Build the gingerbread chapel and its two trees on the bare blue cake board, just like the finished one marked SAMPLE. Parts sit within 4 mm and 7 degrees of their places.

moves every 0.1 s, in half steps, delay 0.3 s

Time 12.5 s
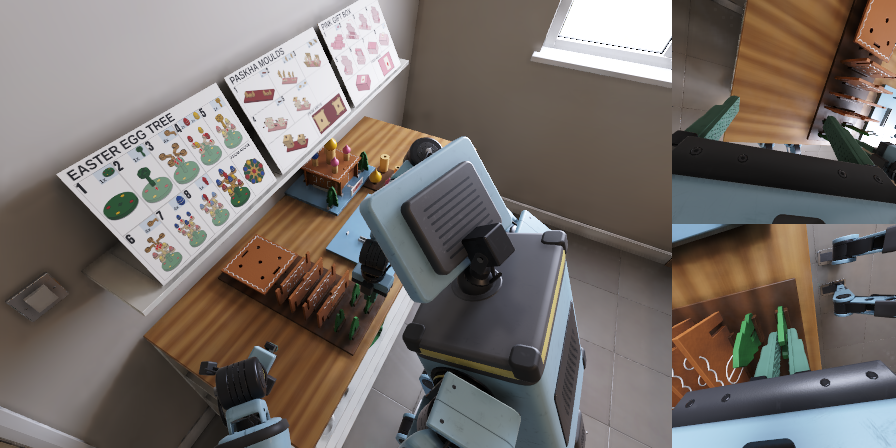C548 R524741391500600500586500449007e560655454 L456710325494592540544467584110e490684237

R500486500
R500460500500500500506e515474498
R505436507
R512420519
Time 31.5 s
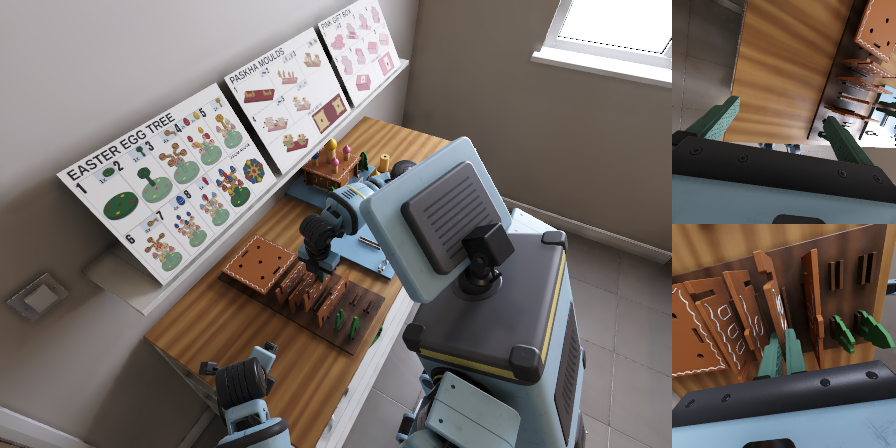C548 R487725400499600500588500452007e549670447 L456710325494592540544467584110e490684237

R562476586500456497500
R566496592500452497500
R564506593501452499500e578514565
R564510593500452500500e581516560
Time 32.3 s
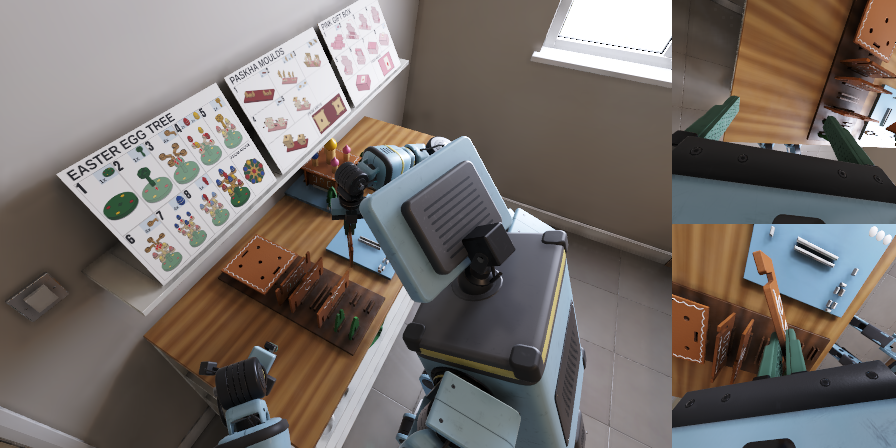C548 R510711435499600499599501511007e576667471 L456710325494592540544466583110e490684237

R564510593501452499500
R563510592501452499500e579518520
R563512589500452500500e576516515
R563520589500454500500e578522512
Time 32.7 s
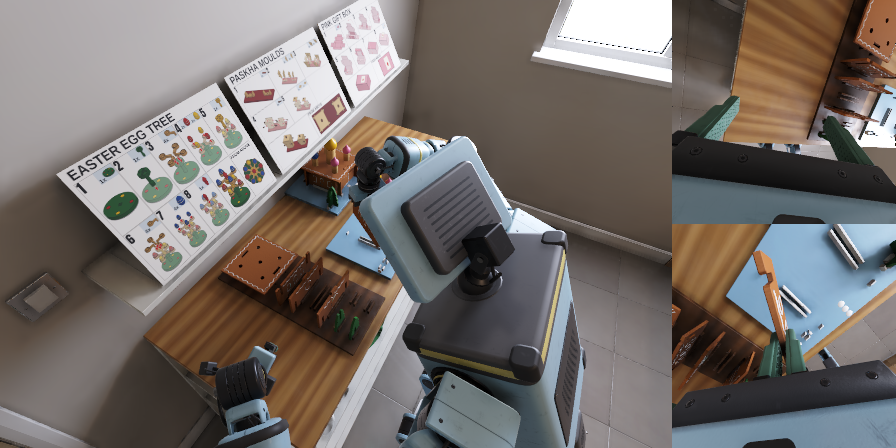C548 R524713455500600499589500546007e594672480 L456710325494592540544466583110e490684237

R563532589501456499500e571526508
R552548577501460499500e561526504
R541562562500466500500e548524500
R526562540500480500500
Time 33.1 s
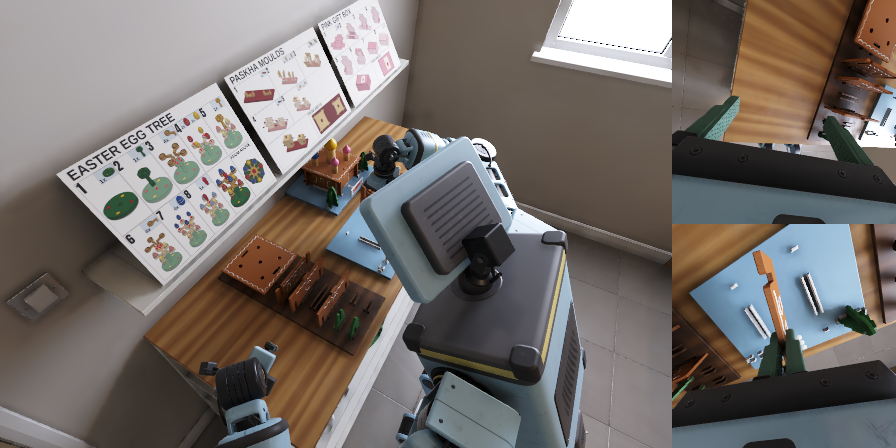C548 R538717475501600499568500573007e612677484 L456710325494592540544466584110e490684237

R512548516500492500500
R502526504
hold
hold
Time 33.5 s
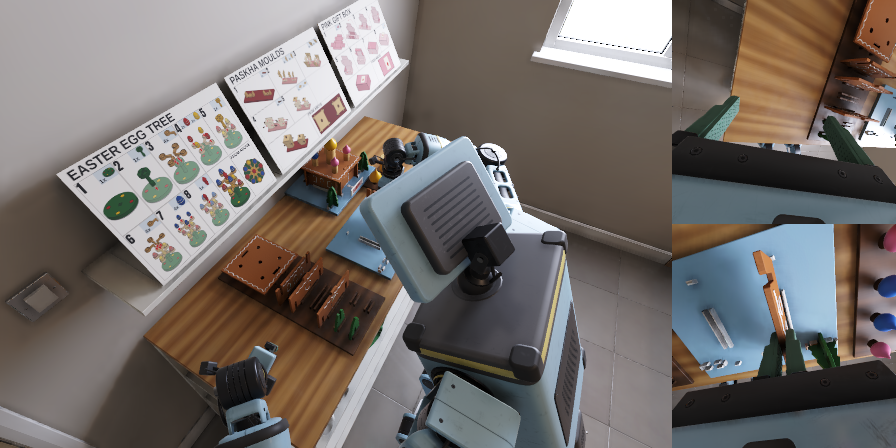C548 R546731486501600499552500586007e623683485 L456710325494592540544467584110e490684237

hold
R501502499
R500506497500498500500
R500510497
R500512497
R500512497
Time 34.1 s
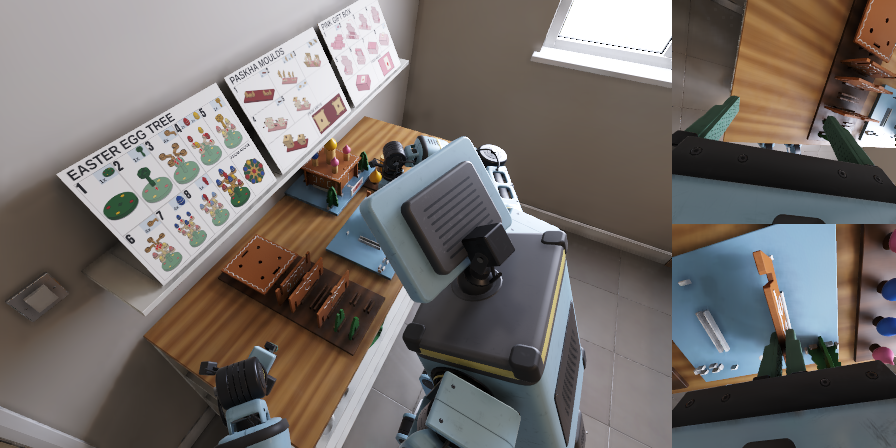C548 R546732486501600499551500586007e623683485 L456710325494592540544467584110e490684237

R499510499
R500510500
R500510500
R500512500
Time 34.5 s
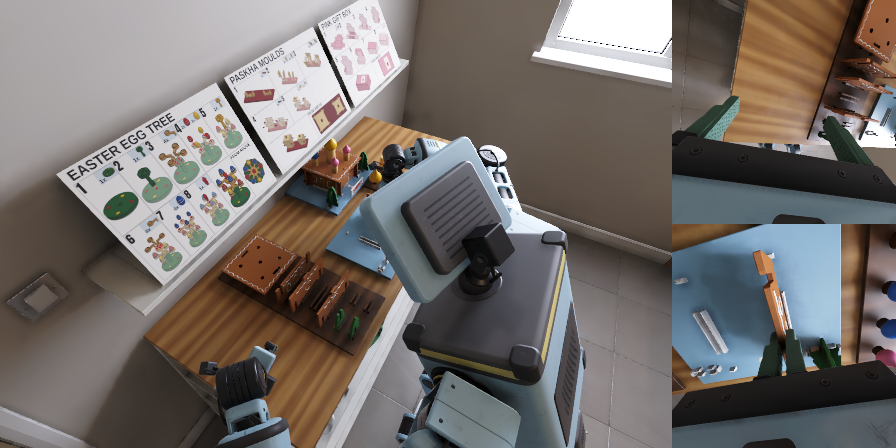C548 R546734486501600499551500586007e623684485 L456710325494592540544467584110e490684237

R500510500
hold
hold
R500502500501500499519
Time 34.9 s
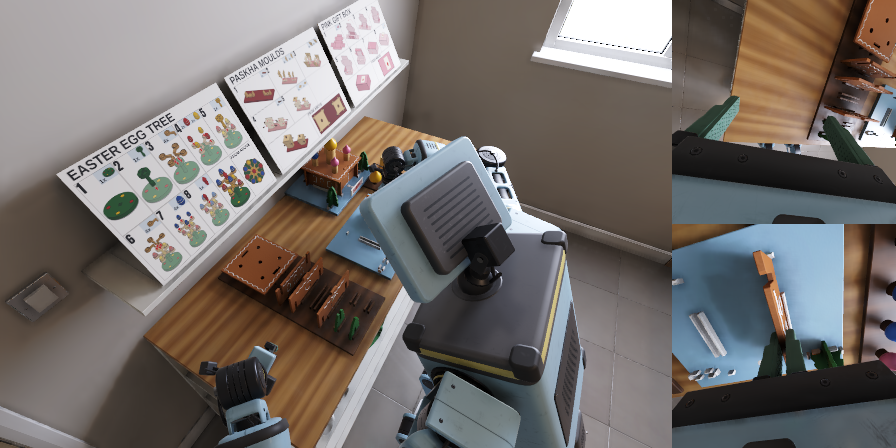C548 R546737486501600499551500586007e623685485 L456710325494592540544467584110e490684237

hold
hold
hold
R499490499
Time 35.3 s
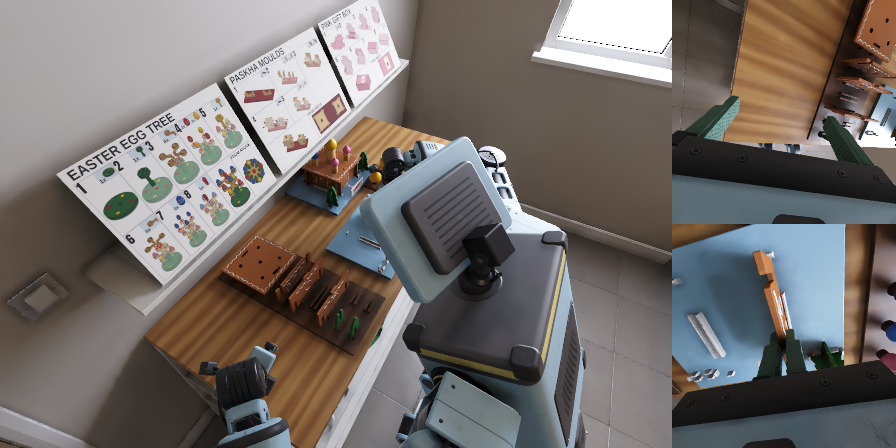C548 R546737486501600500551500586014e623685485 L456710325494592540544467584110e490684237

R497466497500502500500
R488442489500506500500
R473424476500514500500
R455424460500524500500
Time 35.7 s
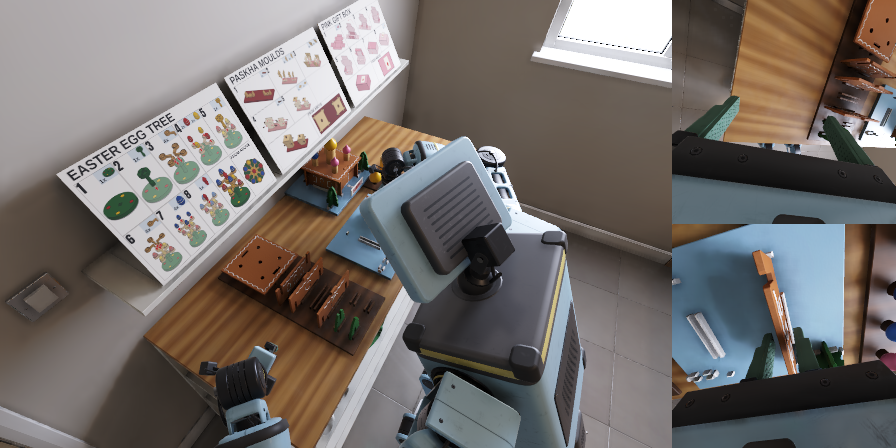C548 R546737486502600500551499586026e623685485 L456710325494592540544467584110e490684237

R439442445500534500500e435468495
R429464436500540500500e422468491
R424482432500542500500
R423494430500542500500
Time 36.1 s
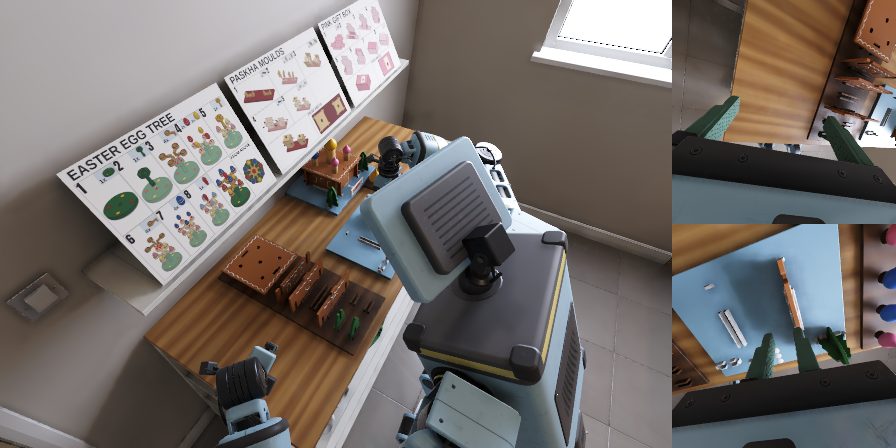C548 R540722481501600500559499580026e616680485 L456710325494592540544467584110e490684237

R420500428500544500500
R420504428499544501500
R421504429499544501500e421486469
R423502430501544501500
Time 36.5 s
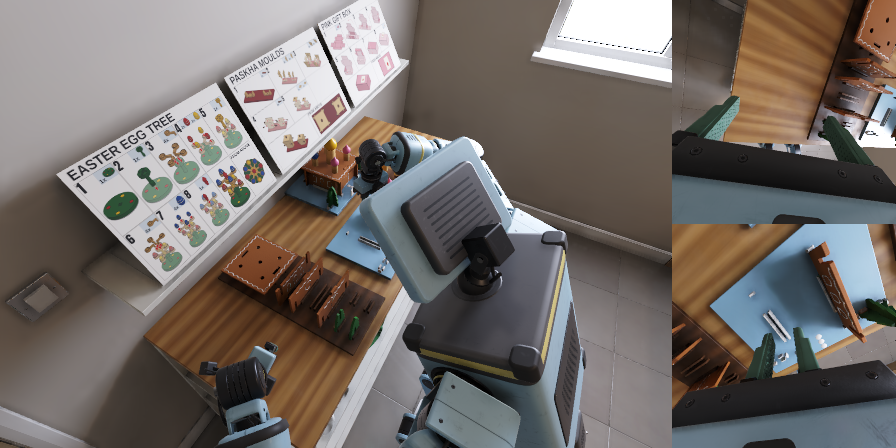C548 R524717466502600500581499559026e598675482 L456710325494592540544467584110e490684237

R421502432501542501500
R420504428500542500500
R421504429499544501500
R421504429500544503500
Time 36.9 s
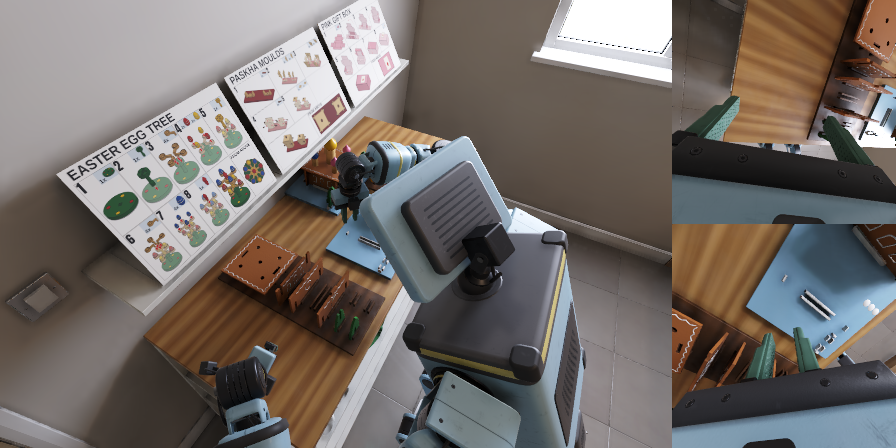C548 R507718450501600500596499529026e580672475 L456709325494592540544467584110e490684237

R420504430501544501500
R420504430501542501500
R420508430500542503500
R423516433500542503500
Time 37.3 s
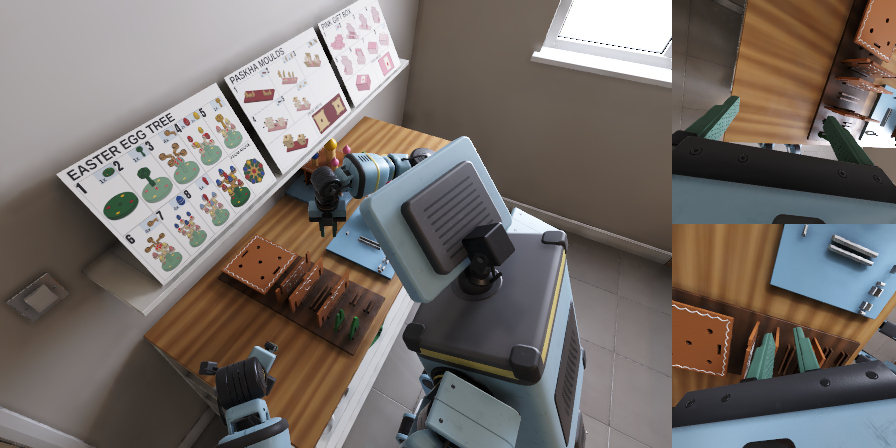C548 R490719435501600499600499496026e562672463 L456710325494592540544467584110e490684237

R429530438500540500500
R442540448500532500500
R463542469500518503500
R482536487500508503500
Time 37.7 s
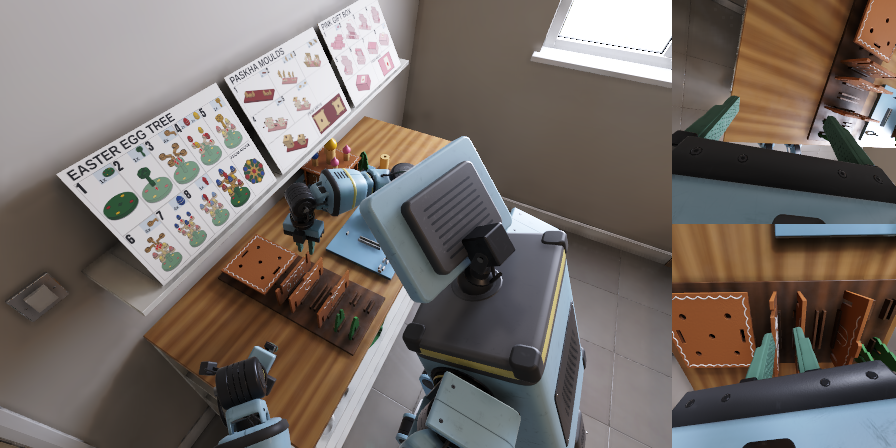C548 R473721419500600499594499465026e546673444 L456710325494592540544467584110e490684237

hold
hold
R499500501
hold
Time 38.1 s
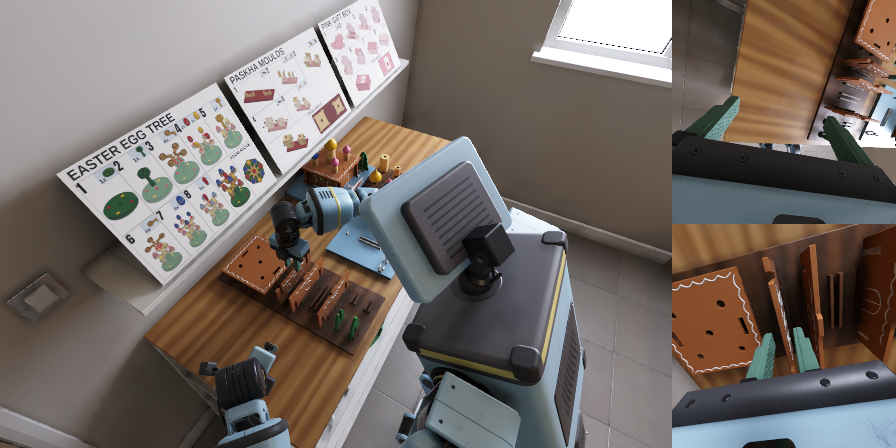C548 R464729411500600499587499450026e539678432 L456710325494592540544467584110e490684237

hold
R500520500500502500500
R500540500
R500546500
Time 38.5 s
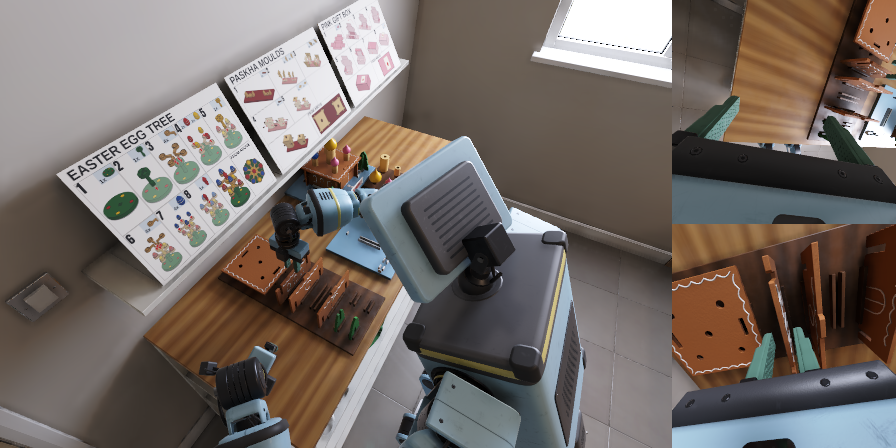C548 R464730411500600499587500450026e539678432 L456710325494592540544467584110e490684237

R499538501
R500522500
hold
R500500500
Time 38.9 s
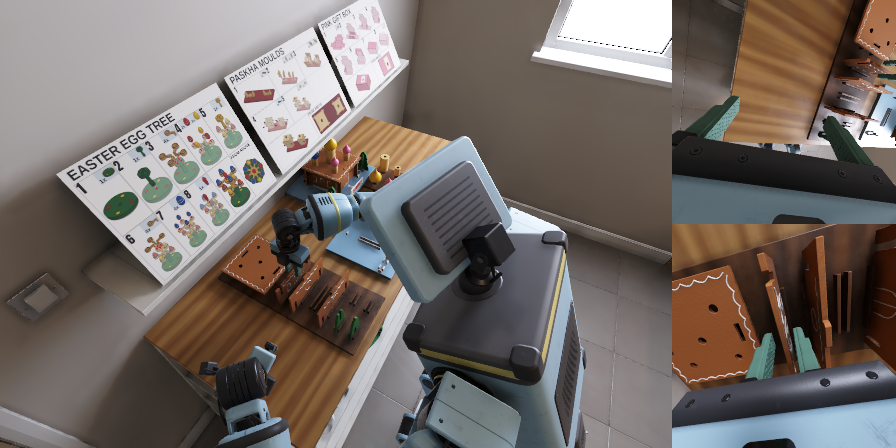C548 R464736411500600499586500449026e539681433 L456710325494592540544467584110e490684237

hold
R500500500500500500481
hold
hold
hold
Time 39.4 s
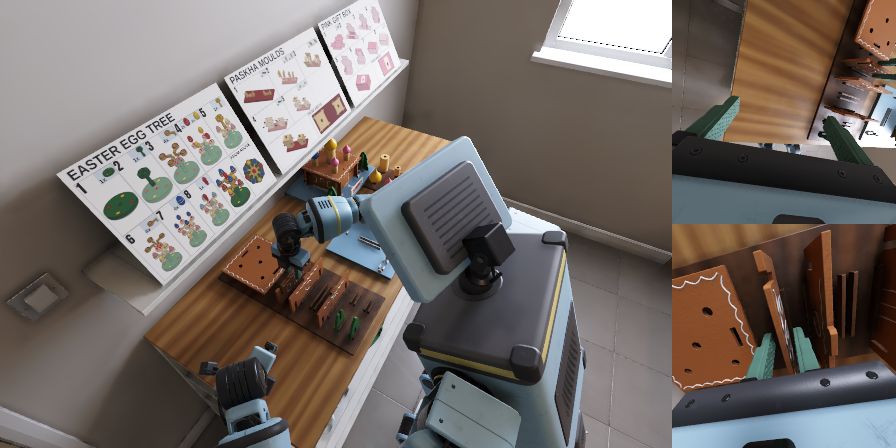C548 R464739411500600499586500449026e539683433 L456710325494592540544467584110e490684237

R500496500500500500497
R500474500
R500446500
R504420501500498500500
